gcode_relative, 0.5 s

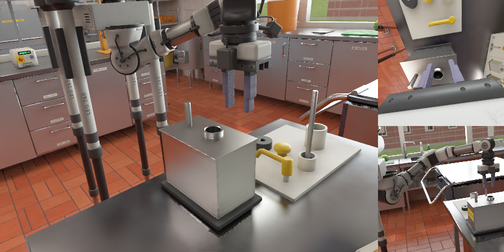R 788 -1 1137, 0 1 -100, 99 15 1, 38. Camera 1186 -376 1330, -77 49 -40, 56 83 -7

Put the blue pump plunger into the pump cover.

G91 G1 X24.4 Y107.6 Z9.4
